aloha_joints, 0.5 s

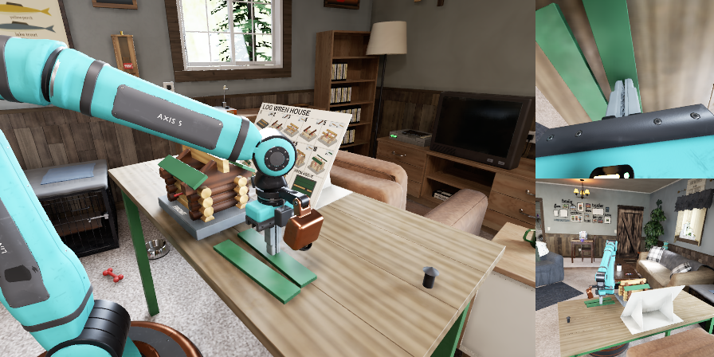R joints 28 -14 128 0 66 63, 430 -194 21, 0 0 -100, 100 -1 0, 3. Camera 77 -614 405, 59 72 -37, 77 -64 -2
[0.484, -0.250, 2.241, -0.001, 1.150, 1.101, 0.03]

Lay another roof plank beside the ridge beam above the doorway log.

[0.480, -0.252, 2.216, 0.003, 1.170, 1.104, 0.45]
